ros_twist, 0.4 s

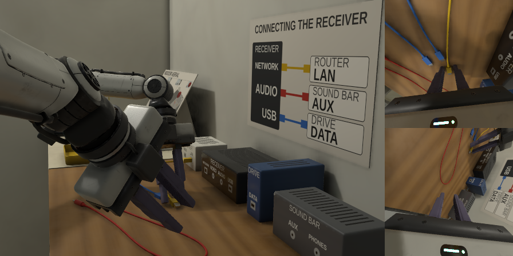R 469 -171 113, 59 38 -71, 60 38 70, 30. L 555 152 17, 1 -43 -90, 100 2 0, 30. Camera 302 -718 338, 32 93 -18, 95 -32 0

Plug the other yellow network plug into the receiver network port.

right_twist: {linear: {x: 0.000, y: 0.000, z: 0.000}, angular: {x: 0.00, y: 0.00, z: 0.00}}
right_gripper: {position: 0.030}
left_twist: {linear: {x: 0.000, y: 0.000, z: 0.000}, angular: {x: 0.00, y: 0.00, z: 0.00}}
left_gripper: {position: 0.000}
